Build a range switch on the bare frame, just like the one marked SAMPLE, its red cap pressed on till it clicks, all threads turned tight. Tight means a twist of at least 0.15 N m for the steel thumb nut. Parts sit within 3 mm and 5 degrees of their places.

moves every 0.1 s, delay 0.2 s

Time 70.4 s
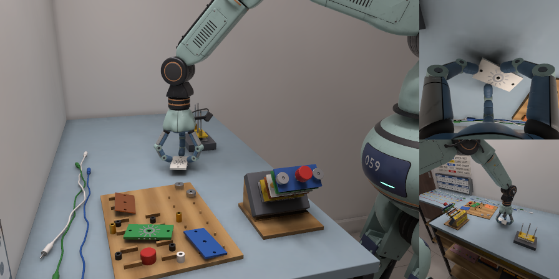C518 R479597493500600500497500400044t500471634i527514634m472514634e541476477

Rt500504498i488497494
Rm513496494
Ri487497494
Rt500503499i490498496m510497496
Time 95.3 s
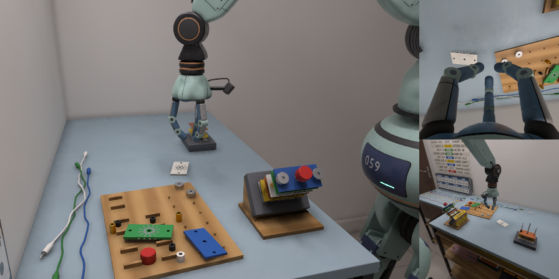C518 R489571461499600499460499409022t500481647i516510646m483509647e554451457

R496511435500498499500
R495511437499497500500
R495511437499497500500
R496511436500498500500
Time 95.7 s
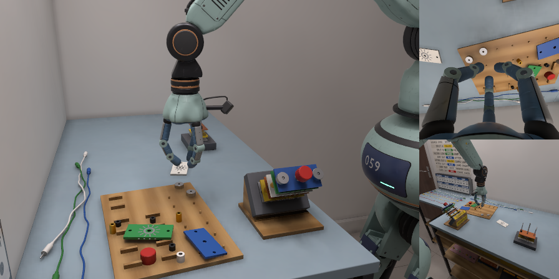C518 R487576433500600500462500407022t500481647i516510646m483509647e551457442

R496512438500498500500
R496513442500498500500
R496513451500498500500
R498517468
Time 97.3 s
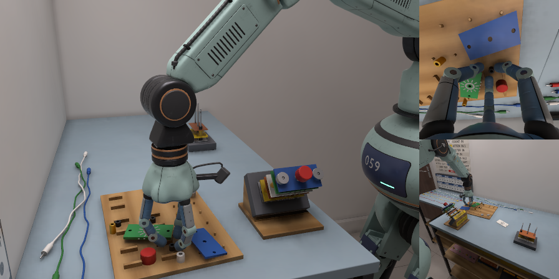C518 R484596393500600500467500406022t500481647i516510646m483509647e546479421

Rt500506500i496498500m504498500
hold
Rt500506500i496498500m504498500
Rt500506500i496497500m505497500
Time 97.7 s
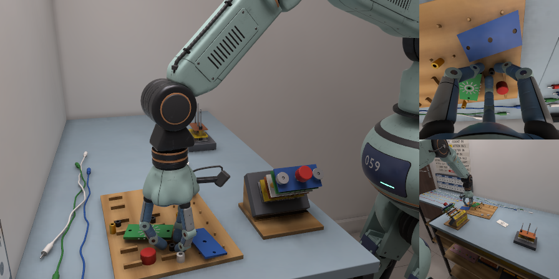C518 R484596393500600500467500406016t500485647i514509646m486508647e546479421

Rt500506499i496497500
Rt500507499i500499500m501500500
Rt500507499i500501499m500501499
hold
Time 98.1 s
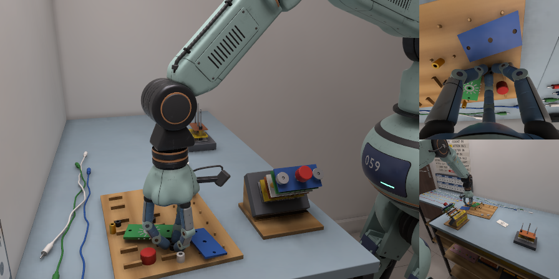C518 R484595393500600500467500406009t500491647i512506647m488506647e546479421

Rt500501498i493497497m506496497
Rt500500499m507496498
Rm507496498
Ri495498499m506499499
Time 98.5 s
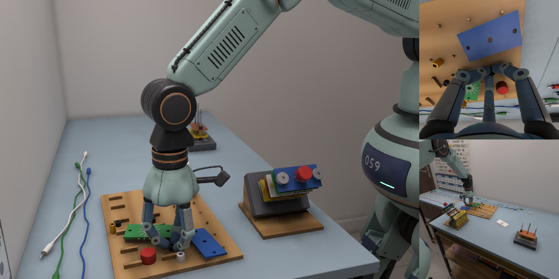C518 R484596393500600500467500406006t500494646i512507646m488506646e546479421

Rm506499498
Rt500501499
hold
hold
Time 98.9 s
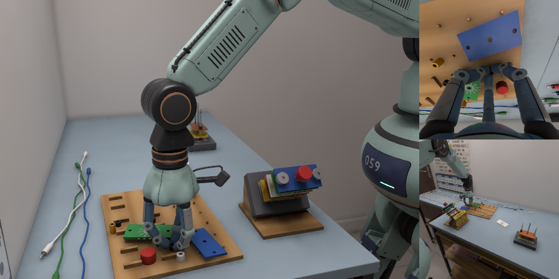C518 R484595393500600500467500406006t500493646i512506647m489505647e546479421

R500497500
R500491501
R500483502i494498497m506500497
R500479507500499500500
R501482523t500501500
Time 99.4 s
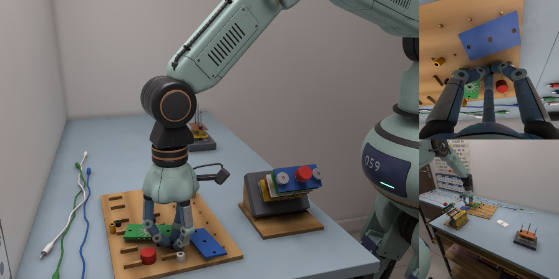C518 R484593393500600500467500406006t500493646i512506647m489505647e547476422

R501486541500499500500
R501487554500498500500i494499498
R502488558
R502488560500498500500
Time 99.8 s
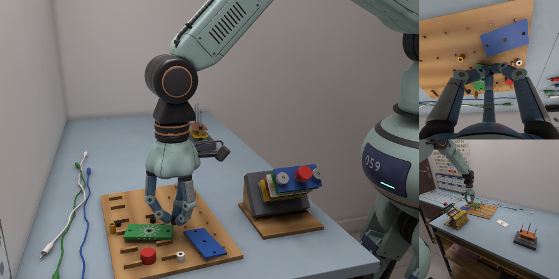C518 R484586403499600500468500405006t500493646i512505647m489506647e548469428

R502487561i493499497m505499498
R502487559501498500500
R502487560501498499500
R502488560500498499500
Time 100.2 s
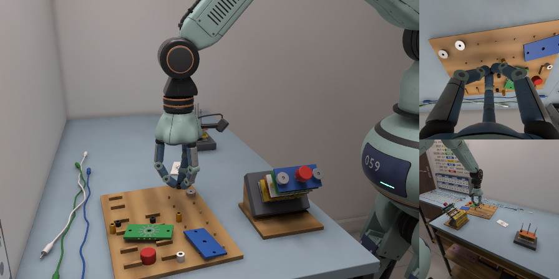C518 R485580429499600499471499404006t500493646i512506647m489506647e549460442

R502488561500498500500
R501487560501498500500
R502488561501498500500
R502488559
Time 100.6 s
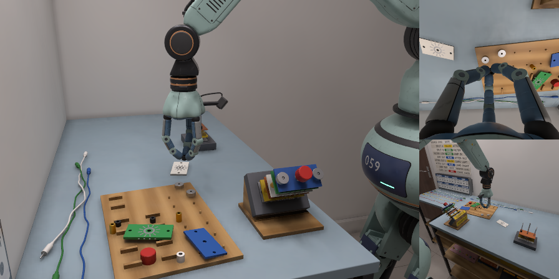C518 R486575456499600499474499403006t500493646i512506647m489506647e551454456

R502487560501498500500
R501488560501498500500
R501488560500498500500
R501488559
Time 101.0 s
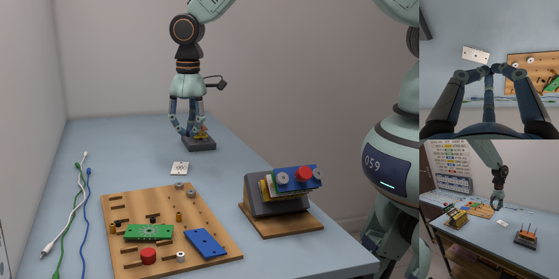C518 R487568486499600500478500403006t500493646i512506647m489506647e554452473

R502487561501498500500
R502488560501498500500
R502488561501498500500
R502488561501498500500
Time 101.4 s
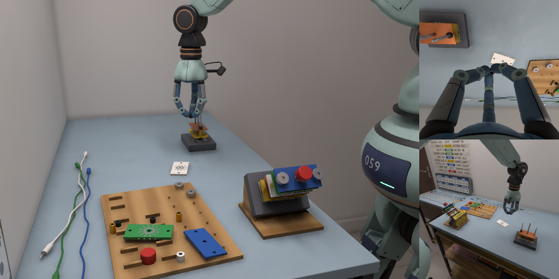C518 R487563513499600500480499402006t500493646i512506647m489506647e555455485

R501489558
R501492552500499501500
R501497545500498501500
R501508529
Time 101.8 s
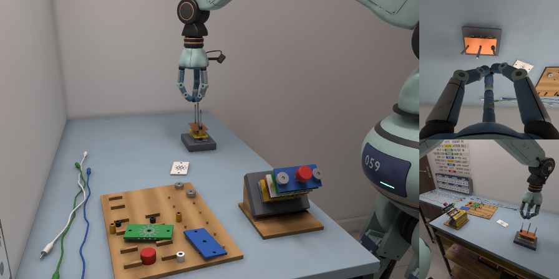C518 R488558536500600500482500402006t500493646i512506647m489506647e556460495

R500516514
R500512504501500500500
hold
hold
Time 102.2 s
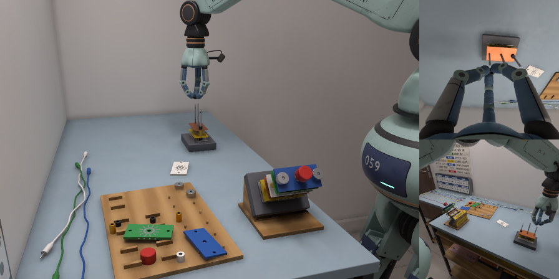C518 R488561550499600499484499401006t500493646i512506647m489506647e556468503

hold
R499504500
R499508501
R500510501501500499500
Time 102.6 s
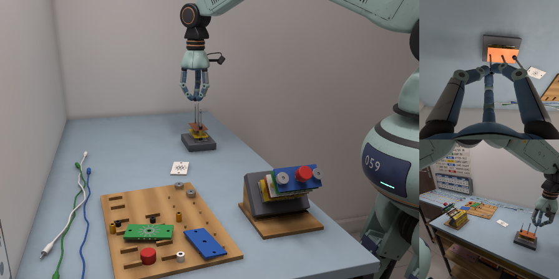C518 R488562550499600500484500401006t500493646i512506647m489506647e555469503

R500510500
R500515500500500500500
R500521500
R500526500
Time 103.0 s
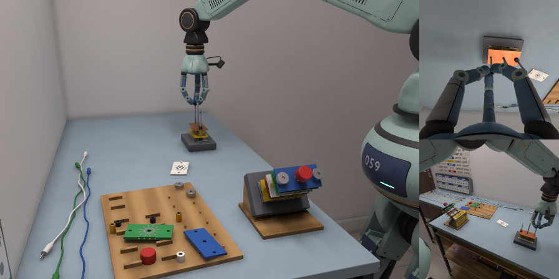C518 R488566550500600501484501401006t500493646i512506647m489506647e554471503

R500529500
R500524500
R500517500
R500508500
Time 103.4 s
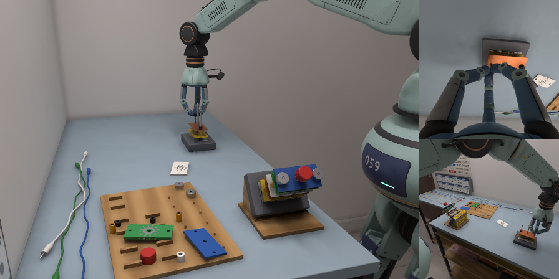C518 R488578550500600500484500401006t500493646i512506647m489506647e552478505

hold
hold
Rt500499500
Rt500489504i503504502m496504502
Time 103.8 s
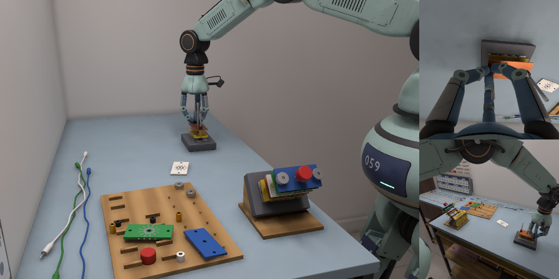C518 R488581550500600500484500401006t500493646i512506647m489506647e552479505

Rt500474507i524516506m475516506
Rt500447505i546528504m454527504
Rt500440499i550528501m454527502
R500503500t500459496i536520497m462521495
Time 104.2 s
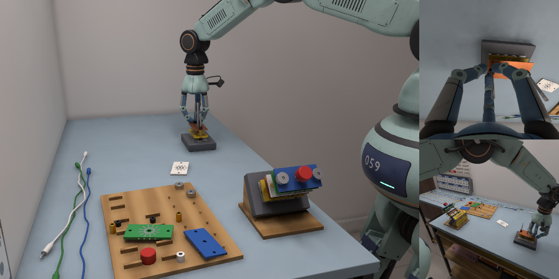C518 R488580550499600501484500401032t500475652i520512650m479513650e552479505

Rt500475493i523513493m477513493
Rt500489495
Rt500493497
Rt500498499
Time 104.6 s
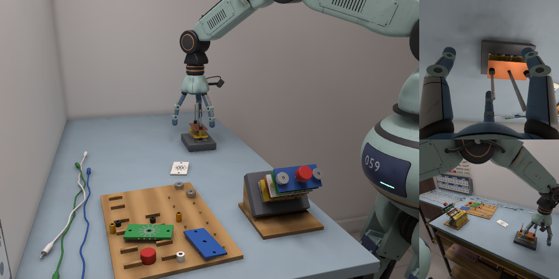C518 R488581550500600500484500401138t500423648i566538649m433539648e552479505

Rt500499500
Ri499499500m501499500
R500493500t500514500i489494500m511494500
R500481500t500513500
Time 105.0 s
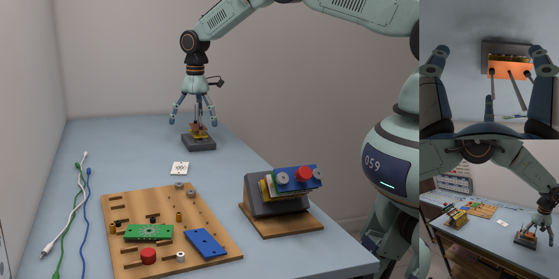C518 R488581550500600500484500401142t500418646i571541646m429541646e552479505

R500467500t500511500i490494500m510494500
R500455500t500506500i491494500m509494500
R499452493500503500500t500505500i490494500m510494500
R498454483500507500500t500505500i490494500m510494500
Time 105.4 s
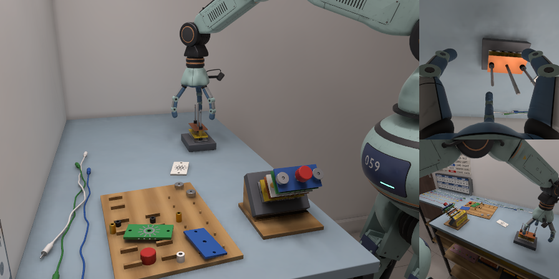C518 R488573550499600501484501401122t500431647i560535647m440535647e553474504

R496471466499513499500t500506500i490495500m510495500
R493494449499519499500t500507500i490494500m510494500
R491511442500523499500t500508500i490494500m510494500
R491513440500524500500t500509499i490494496m510494496
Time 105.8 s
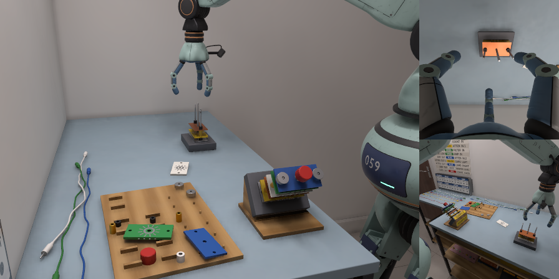C518 R487555542499600501473500404101t500437647i549528647m452528647e556462498

R492513440499524500500t500509500i490494492m510494492
R492513439499524500500t500509500i495497496m505497496
R491514440499524500500t500510498i496498495m504498495
R492516441499524499500t500512493i498499497m502499497
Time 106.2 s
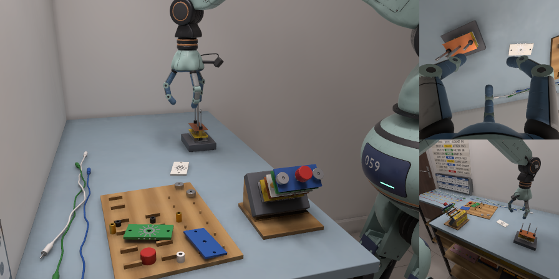C518 R483560516499600501441500419074t500448646i536520643m464520643e554457485

R493526448499521499500t500506497i498499499m502499499
R495539462500515500500t500501502i496498498m504498498
R497545479500509500500t500502497i500500499m500500499
R499546492499504500500t500504497i498499499m502499499
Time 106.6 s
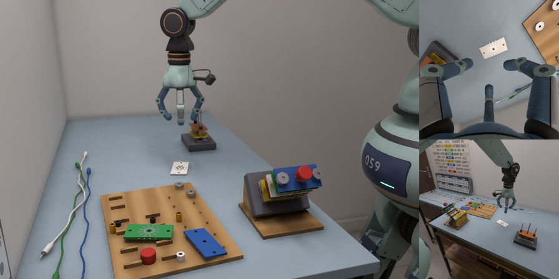C518 R480568490500600500417500444059t500461642i532518639m468518639e550458473

R500538499
R501530501t500501497i501501500m499501500
R500518500500500501500t500500498m498501500
hold
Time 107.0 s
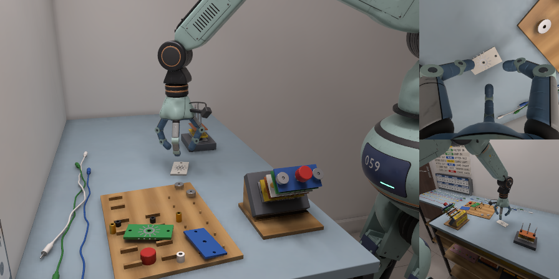C518 R479587485501600500413501452055t500463641i530517638m470517638e544468471

Rt500500499
hold
hold
R500504500
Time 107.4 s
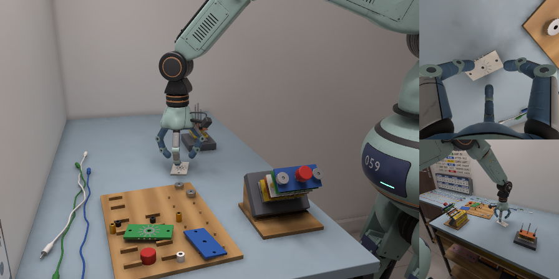C518 R479592485500600500413500452057t500463638i531518638m468518638e542471472

R500510500
R500513500
R500514501
R500514501
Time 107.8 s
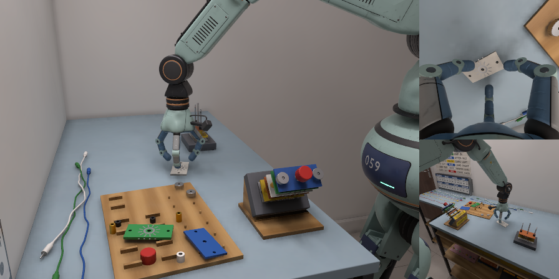C518 R479595485500600500413500451057t500464638i531518638m468518638e541473472

R501514500
R501510499
hold
R500503500
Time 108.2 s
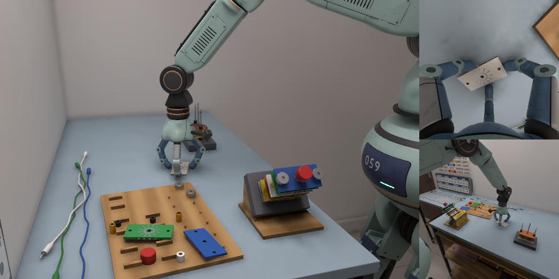C518 R479600485500600500413500451057t500464637i531518638m468518638e540476472

Rt500500501
Ri499499499m501500499
Rt500505496i496497495m505498495
R500505500t500505495
R500505500i496498496m504498496
R500503500i501501500m499500500
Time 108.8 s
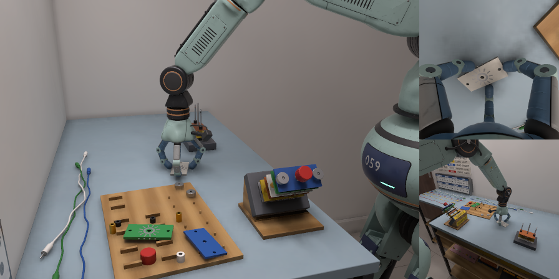C518 R479601485500600500413500452051t500466636i529517635m471517635e540477472

Rt500500503i497499499m503498499
Ri495497499m505497499
Rt500502502i494497497m506496497
Rt500503500
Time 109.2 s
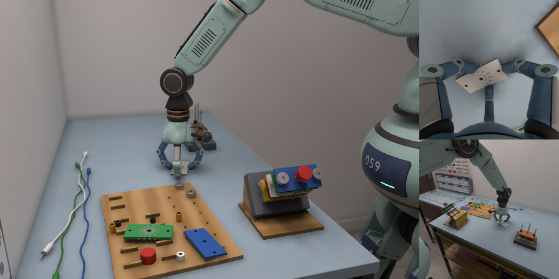C518 R479601485500600500413500451048t500468634i528516633m473516633e540477472

Rt500503499i496498498
Rt500504499
Ri495497498m506495497
Rt500505498m507494497
Rt500506498i494496498
R500501500t500507498i493496498m508493496
R500499500
R500497500t500508497i492495497m510492495
R500494500
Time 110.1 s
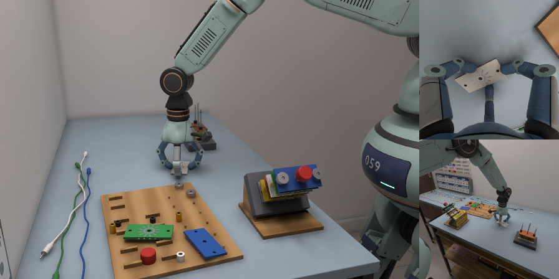C518 R479601485500600500413500451046t500467635i526514632m473516633e540477472

R500487500t500510495i493496496m511491494
R500478500
R501467503500499500500t500511495i492495496m512490493
R502457509500498500500
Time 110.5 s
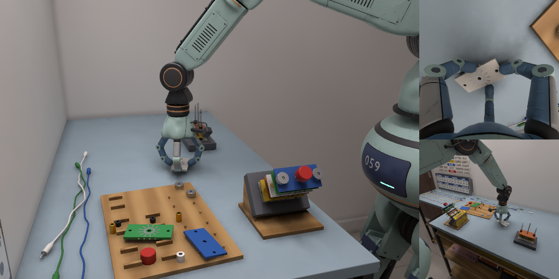C518 R479595485500600500413500451045t500467635i524513632m473516633e541473472

R506456522500496500500
R510461539500493500500
R512467551500491499500m511489493
R513470555500491499500
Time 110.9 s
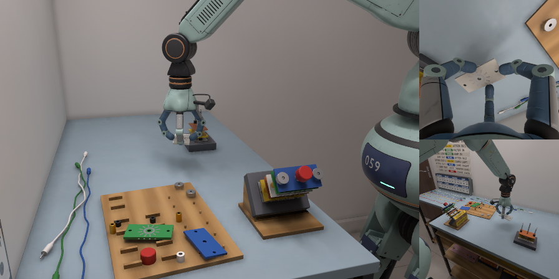C518 R481579492499600500415499447045t500467635i524513632m473516633e547464474

R513470556500491499500
R513471555501490500500
R513474552501491500500t500512494i493496497m511488493
R512478548500492499500
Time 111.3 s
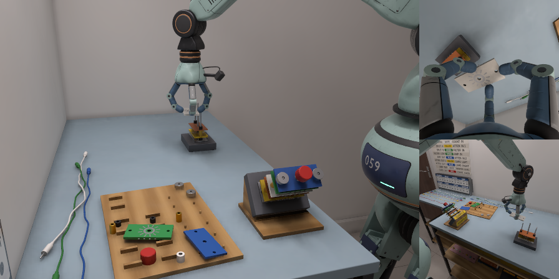C518 R487566516500600500423500436045t500467635i524513632m473516633e553458484

R508492535500494499500
R505508521501496500500
R502513508i495496498
hold
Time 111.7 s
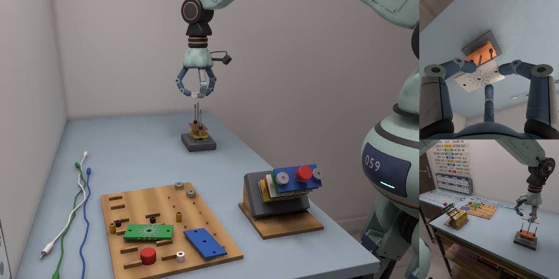C518 R491559534500600500431500428045t500467635i524513632m473516633e558457494

hold
R500501499
R500504498502501499500
R499506497503501498500
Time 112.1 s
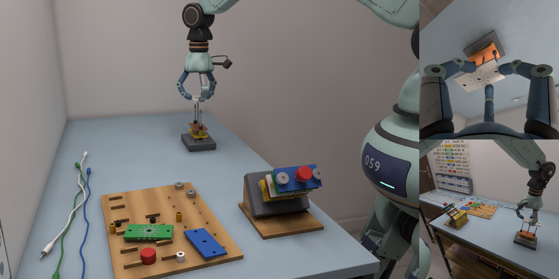C518 R492562535500600500431500427045t500467635i524513632m473516633e557459495

R499508498t500512493i496497498m511487493
R500509499501500499500
R501510499
R500509500
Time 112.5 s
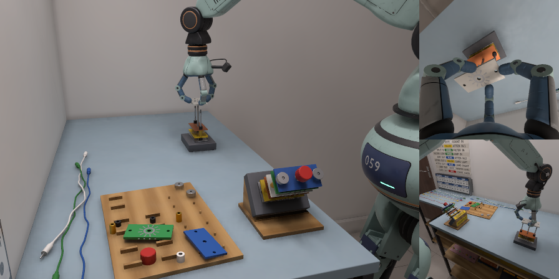C518 R492565535502600503431504428045t500467635i524513632m473516633e556460494

R500510500
R500514500
R500522500t500512494i497497499
R500528500
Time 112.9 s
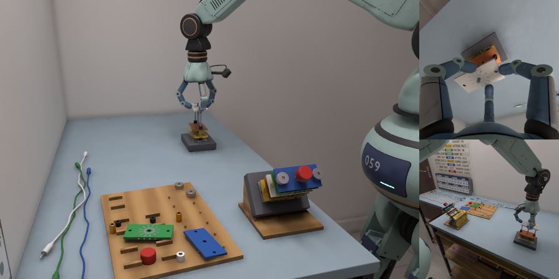C518 R492570535503600503431504428045t500467634i523513632m473516633e555462495

R500525500
R500519500
R500510500
hold
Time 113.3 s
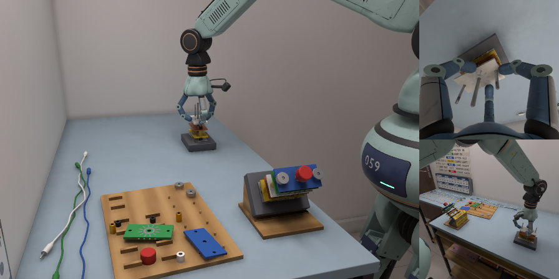C518 R492581535503600503431504428045t500467634i524513633m473516633e551469496

hold
Rt500510495i498498500m511488493
Rt500506500i503501505m506491500
R500501500t500489511i518510515m489502513
Rt500467514i532519516m468517516
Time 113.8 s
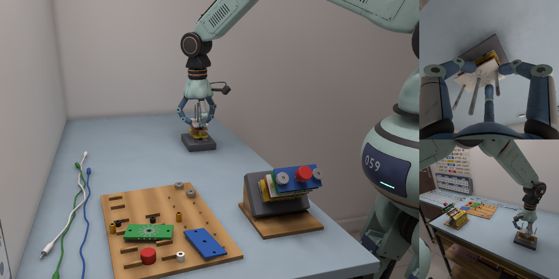C518 R492582535502600503431504428045t500467635i524513633m473516633e551469496

Rt500455510i539524510m458525511
Rt500464502i528517502m470521502
Rt500481498m485511498
Rt500492498i509505497m493505497
